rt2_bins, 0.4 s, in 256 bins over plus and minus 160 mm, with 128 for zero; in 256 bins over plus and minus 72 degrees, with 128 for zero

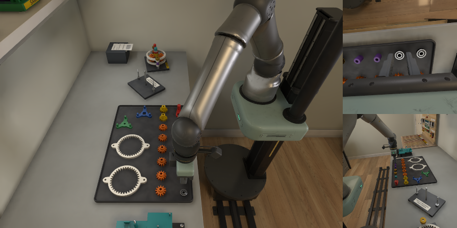R 399 414 29, -1 0 -100, 0 100 0, 27. Base. Camera 441 762 662, 0 -71 -71, -100 0 1

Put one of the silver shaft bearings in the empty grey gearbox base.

0 128 127 121 128 128 128 192 128 128 128
